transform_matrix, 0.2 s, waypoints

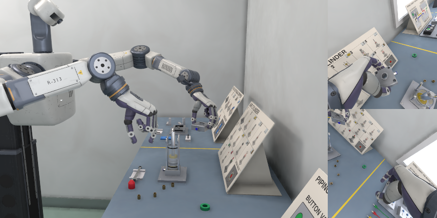R 499 -370 272, 0 0 -100, 99 17 0, 18, tips 16 24 124, 16 70 126, 6 44 74, -10 40 66, -22 40 59. L 678 41 207, -15 -28 -95, -87 49 0, 55, tips 15 -11 124, 24 -81 126, 6 -81 125, -10 -42 56, -22 -42 51. Base. Camera 629 -1146 517, -9 98 -20, 100 9 -1
right matrix: -0.171 0.985 0.001 0.499 0.985 0.171 0.001 -0.370 0.001 0.001 -1.000 0.272; gripper: 0.018; thumb: 0.016 0.024 0.124; index: 0.016 0.070 0.126; middle: 0.006 0.044 0.074; ring: -0.010 0.040 0.066; little: -0.022 0.040 0.059
left matrix: -0.470 -0.870 -0.152 0.678 -0.825 0.494 -0.275 0.041 0.314 -0.003 -0.949 0.207; gripper: 0.055; thumb: 0.015 -0.011 0.124; index: 0.024 -0.081 0.126; middle: 0.006 -0.081 0.125; ring: -0.010 -0.042 0.056; little: -0.022 -0.042 0.051
base: 0.000 0.000 0.000

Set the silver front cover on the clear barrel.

right matrix: -0.171 0.985 0.001 0.499 0.985 0.171 0.001 -0.370 0.000 0.001 -1.000 0.272; thumb: 0.015 0.024 0.124; middle: 0.006 0.044 0.073
left matrix: -0.608 -0.768 -0.201 0.659 -0.727 0.641 -0.247 0.035 0.318 -0.004 -0.948 0.216; gripper: 0.040; thumb: 0.016 -0.032 0.122; index: 0.023 -0.069 0.124; middle: 0.006 -0.070 0.123; ring: -0.010 -0.042 0.057; little: -0.021 -0.041 0.051
